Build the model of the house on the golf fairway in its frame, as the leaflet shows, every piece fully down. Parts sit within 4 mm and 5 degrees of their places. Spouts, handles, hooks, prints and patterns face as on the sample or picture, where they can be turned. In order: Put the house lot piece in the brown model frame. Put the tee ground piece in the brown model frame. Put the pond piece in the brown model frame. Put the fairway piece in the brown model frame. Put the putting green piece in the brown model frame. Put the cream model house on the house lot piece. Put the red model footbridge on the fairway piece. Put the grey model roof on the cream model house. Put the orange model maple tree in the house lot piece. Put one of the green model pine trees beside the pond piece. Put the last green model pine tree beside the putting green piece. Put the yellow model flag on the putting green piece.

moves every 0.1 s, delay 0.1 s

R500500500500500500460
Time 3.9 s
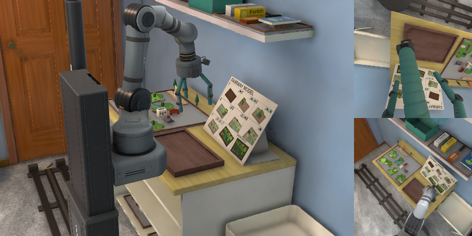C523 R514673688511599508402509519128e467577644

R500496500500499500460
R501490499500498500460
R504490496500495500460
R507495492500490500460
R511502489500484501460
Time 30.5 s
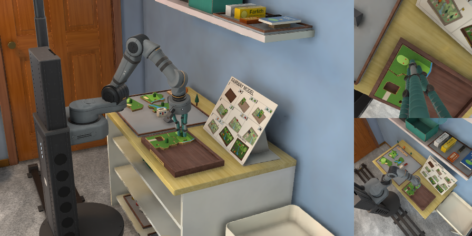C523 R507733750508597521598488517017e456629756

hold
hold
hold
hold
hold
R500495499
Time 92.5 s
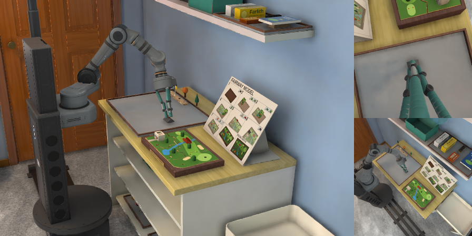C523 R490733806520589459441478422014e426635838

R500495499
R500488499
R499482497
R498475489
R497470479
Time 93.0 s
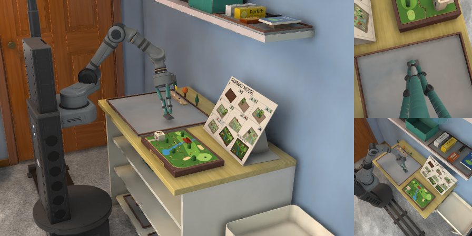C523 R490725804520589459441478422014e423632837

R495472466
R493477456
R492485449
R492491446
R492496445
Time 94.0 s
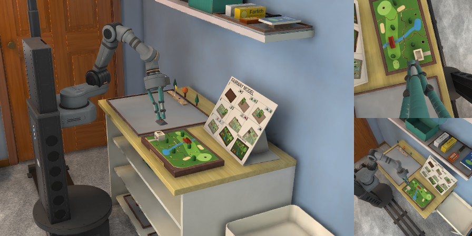C523 R482716751520589460441478422014e423628812

R496507475
R498506486e503505492
R499504495e501505498
R499502499
hold
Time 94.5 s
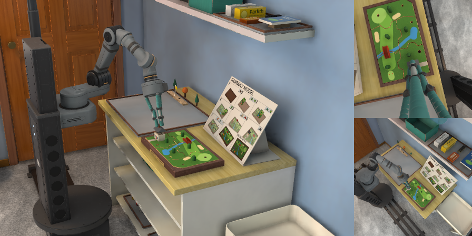C523 R481718744521589460441479422014e424630808

hold
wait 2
R500502500
R501504499501500499500
R501505499
R500504499
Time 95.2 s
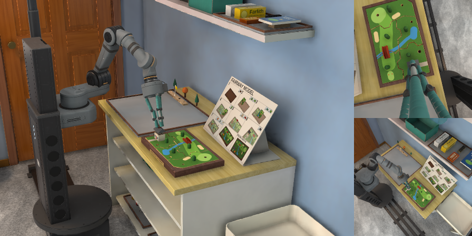C523 R481719744521589460441479422014e424630808

R499504500
R500505500
R500505500
R500505500
hold
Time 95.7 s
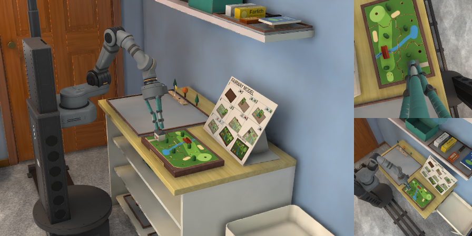C523 R481722743521589461441480422014e425631807

hold
hold
R500501500500501500511
R500500500
R500500500500500500500
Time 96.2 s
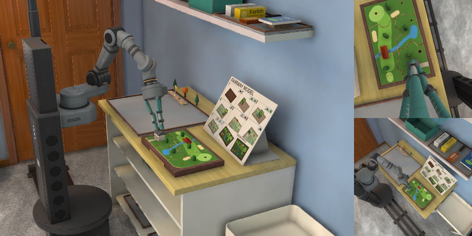C523 R481723743521589460440479422019e425631807

R500499500
hold
hold
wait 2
R500493500
R500485502
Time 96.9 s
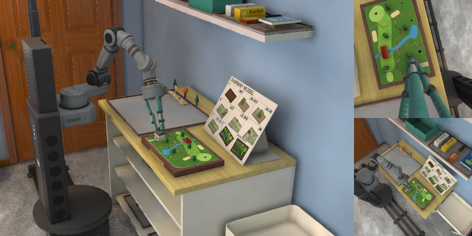C523 R481721743521589460440479422025e425631807

R502481509501497501500
R504481518501495502523
R507488531501492503500
R509495544502488503500
R511500553502485504500
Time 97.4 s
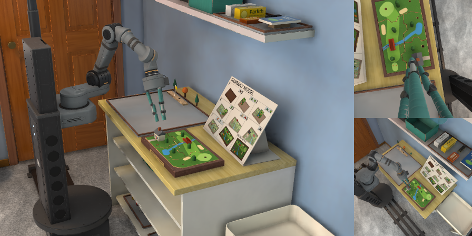C523 R483714754522590464449479417033e422628812

R512501558502484504500
R513500560503483503500
R512500561503483503500
R512501560503483503500
R513501560503483503500
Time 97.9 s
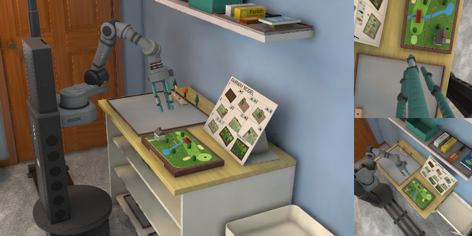C523 R490714789526593476482480404048e418626826

R513500560502483502500
R512500560502483501500
R512500560502483501500
R513500560502482501500
R513500561502482500500
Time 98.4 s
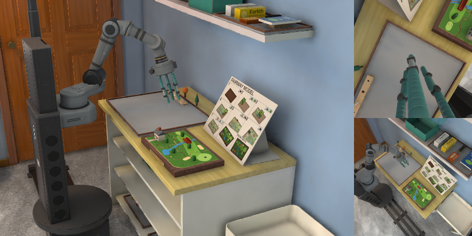C523 R496714819529595486511482402048e418626833

R512501561502483499500
R512500560502483499500
R513500560502483499500
R513500560502483498500
R513500560502482498500e509510520
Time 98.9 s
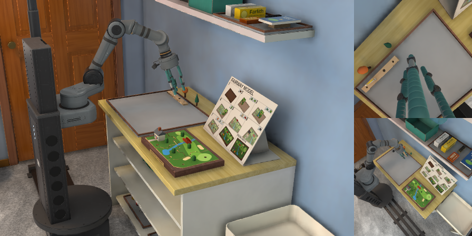C523 R502714853532595498542484410048e422629843

R513500560501482497500
R513501560501483497500
R513503559501483496500
R513505557501484496500
R511509551501486496500
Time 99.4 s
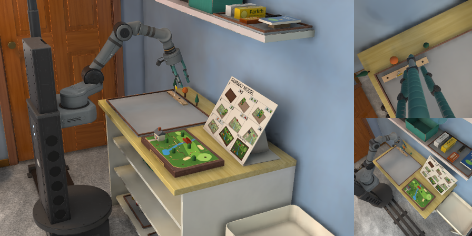C523 R508715886535593510568482428048e428635854

R510513542501488496500
R507513528501491497500
R505510515502495498500
R503506505
R501504501
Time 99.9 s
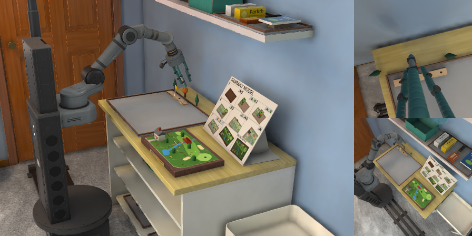C523 R512721903536592517578480440048e434642862

hold
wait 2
R500500499
hold
R499501499
R498503499
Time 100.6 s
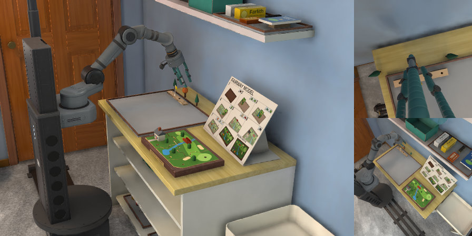C523 R512722903537591517578480440048e434642862

R497507500
R498512500
R499516500
R500518500499500500500
R500516500
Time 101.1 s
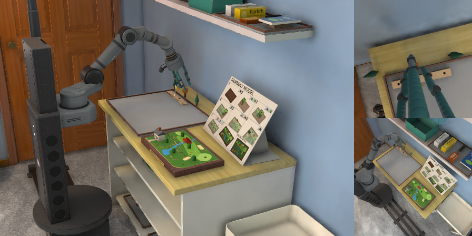C523 R511728902537591517578480440048e434643863

R499514500
R499509499
R500504500
hold
hold
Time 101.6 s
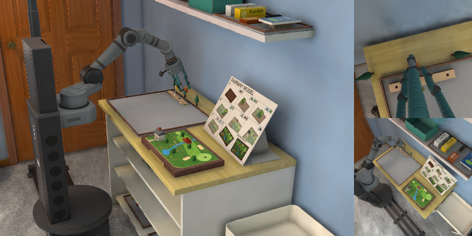C523 R511733902537591517578480441048e435645864

R500500500500500500480
hold
hold
hold
hold
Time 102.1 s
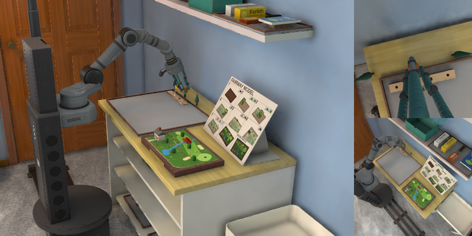C523 R511733902537591517578480441034e435645864

hold
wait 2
R500498500
R500496500
R500489500
R500481498
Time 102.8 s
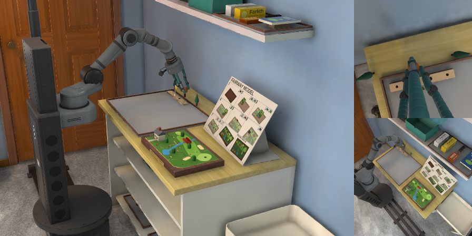C523 R511731902537591517578480440033e434644864

R499473492
R497468483
R494465469500501501500
R491465457500502501500
R489469449500503501500
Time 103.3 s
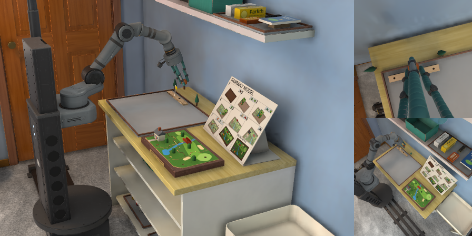C523 R509715892537591517577480440033e430637858

R489474445
R489481442499502501500
R488488439499503501500e482488475
R487494438499503501500e483491477
R487498439499503501500
